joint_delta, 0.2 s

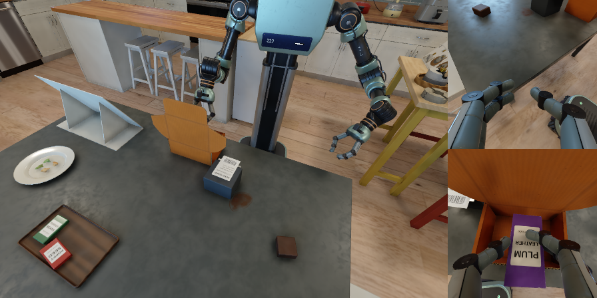R joints 6 16 119 10 -92 96, 536 -308 911, 54 -8 -84, -2 -100 7, 36, tips 0 -27 145, 12 13 144, -12 39 147. L joints -6 42 101 74 -60 39, 500 302 846, 46 -54 -71, -77 -64 0, 25, tips 0 21 145, 12 -20 147, -12 -20 147. Torso joints 713. Base. Camera 1244 -33 1469, -70 -16 -69, -24 97 3

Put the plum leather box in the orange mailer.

R511483456483530489485t500512497i500500500m500480497 L501499499500499500499t500501500i500500500m500500500 B500500500
